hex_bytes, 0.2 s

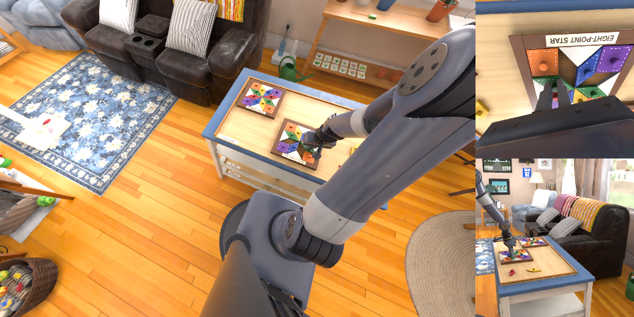R 330 644 344, 4 98 20, -99 1 17, 13. Base. Head 25 66. Camera 693, 0 91 41, 100 0 0

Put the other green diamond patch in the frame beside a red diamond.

80780384F800800800FF4800800800800800
